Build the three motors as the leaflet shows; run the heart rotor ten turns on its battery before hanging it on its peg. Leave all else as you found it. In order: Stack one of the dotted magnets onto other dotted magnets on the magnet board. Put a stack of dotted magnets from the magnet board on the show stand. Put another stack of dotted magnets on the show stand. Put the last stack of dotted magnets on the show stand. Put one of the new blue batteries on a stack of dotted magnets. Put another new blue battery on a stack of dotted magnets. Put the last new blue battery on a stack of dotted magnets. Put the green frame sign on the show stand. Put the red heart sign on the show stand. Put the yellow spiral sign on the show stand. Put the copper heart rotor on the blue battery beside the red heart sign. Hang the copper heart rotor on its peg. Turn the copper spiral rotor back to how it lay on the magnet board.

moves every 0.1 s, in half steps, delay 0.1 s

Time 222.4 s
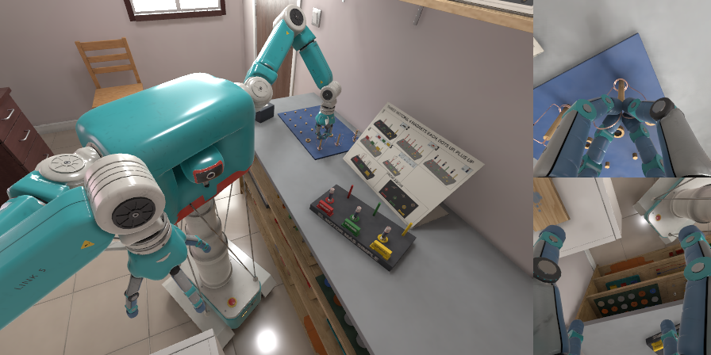C545 R462608294499600500565500576126t500427623i572500623m500572623r428500623e405580260 L567665485500600500423500437005t500509623i508500622m500491623r491500623e523559506

hold
L498490501
L498482501m500500499
L500476500
L500474500
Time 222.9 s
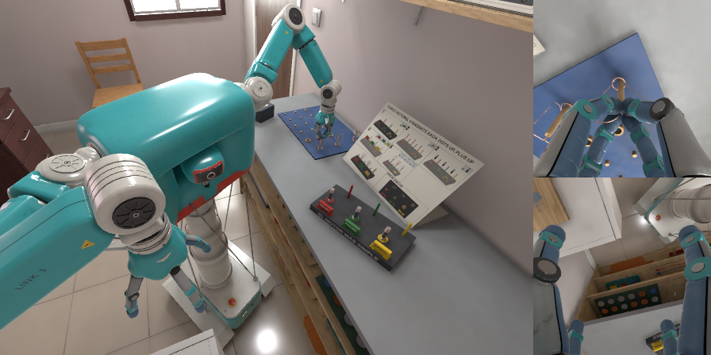C545 R463608294499600500565500576126t500427623i572500623m500572623r428500623e405580260 L567663485500600500423500437005t500509623i508500623m500491623r491500622e522558506

L501472502
L499472503501500502500
L500480500
L500492500
hold
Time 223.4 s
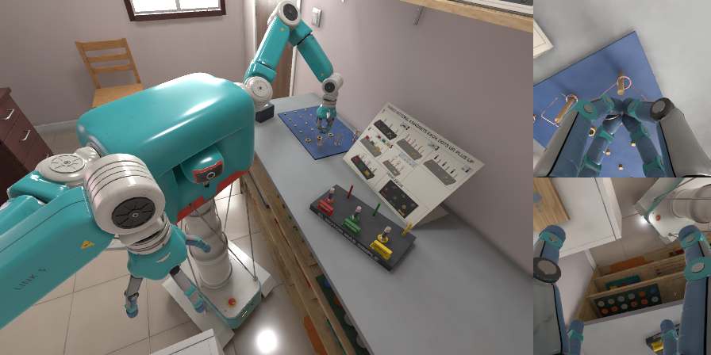C545 R462608294500600500565500576126t500427623i572500623m500572623r428500623e405580260 L567657485500600500423500437005t500509623i508500623m500491622r491500622e518556506

hold
hold
L498482501
L500464500
L500452500e470494506
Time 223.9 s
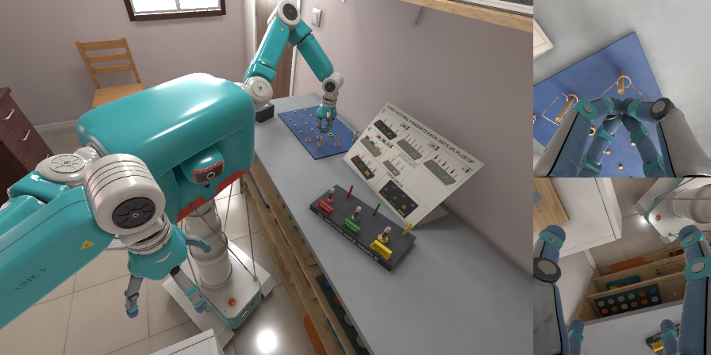C545 R463608294499600500565500576126t500427623i572500623m500572623r428500623e405580260 L567656485500600500423500437005t500509623i508500623m500491622r491500622e517555506

L500450500
L498452494
L499454485
L499460468
L497470450
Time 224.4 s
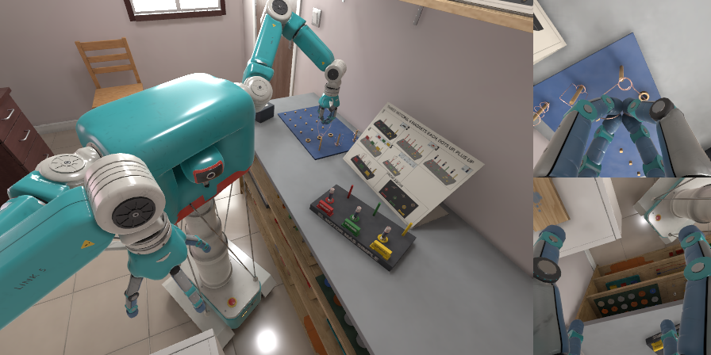C545 R462608294499600500565500576126t500427623i572500623m500572623r428500623e405580260 L567643484500600500423500437005t500509623i508500623m500491622r491500622e510553507

L498484433
L497494418
L497498408
L497498401498500501500
L494498400
